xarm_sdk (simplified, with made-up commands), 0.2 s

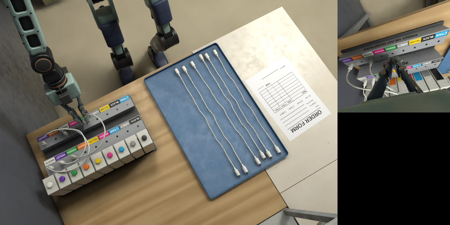R 448 -380 97, 47 0 -88, 0 100 0, 12. Base. Camera 827 -225 1160, -23 12 -96, 45 89 0
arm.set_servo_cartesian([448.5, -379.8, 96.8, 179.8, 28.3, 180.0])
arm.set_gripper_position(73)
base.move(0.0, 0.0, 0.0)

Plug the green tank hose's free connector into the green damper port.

arm.set_servo_cartesian([447.8, -379.9, 94.3, 179.7, 28.1, 179.9])
arm.set_gripper_position(0)
base.move(0.0, 0.1, 0.0)
